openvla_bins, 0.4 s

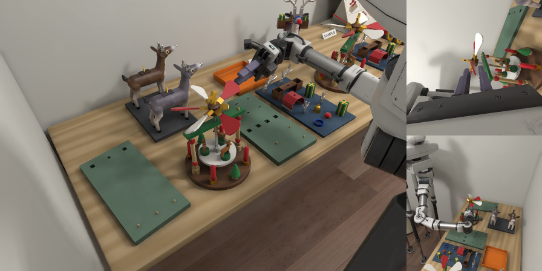R 105 -163 833, -70 55 -45, -21 45 87, 20. Base. Camera 679, -4 -74 -67

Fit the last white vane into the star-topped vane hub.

128 121 145 112 186 122 47 128 128 128
